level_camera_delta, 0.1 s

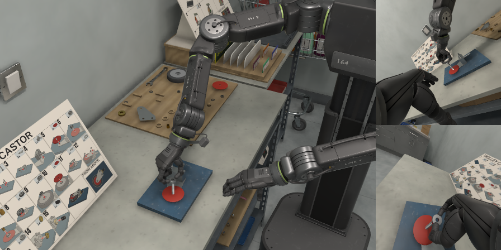R -48 863 848, 12 98 -13, -83 3 -55, 9, tips 15 24 90, 15 53 92, 5 37 56, -8 35 50, -18 34 46. L 152 821 761, -29 96 3, 95 29 -11, 81, tips 13 10 103, 18 -89 104, 3 -90 105, -11 -90 102, -24 -88 86. Base. Camera 938, 0 61 79, 100 0 0

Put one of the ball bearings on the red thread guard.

R502502500508500490491t500503498i500497499m500500500r500500500l500500500 L500500500 B500500500
